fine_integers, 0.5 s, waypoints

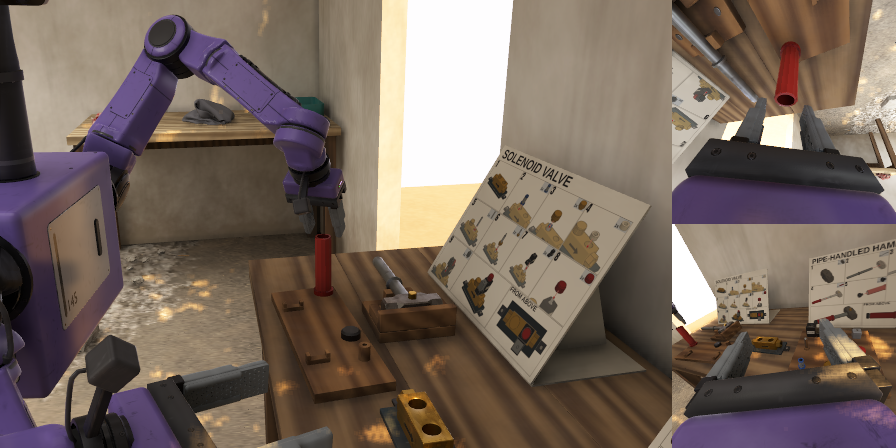R 430 -414 1030, 86 50 -7, 50 -87 -2, 94. L 478 233 966, 18 42 -89, -92 39 0, 48. Base. Camera 456 -832 1329, 4 95 -32, 100 -4 0
43026,-41369,103041,-19968,-5109,-18508,9400,47780,23268,96569,-15071,22647,3615,4846,0,0,0

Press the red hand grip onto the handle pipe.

43067,-41346,103029,-19970,-5110,-18505,9400,47863,23347,91798,-14967,22713,3628,4846,2,0,-5
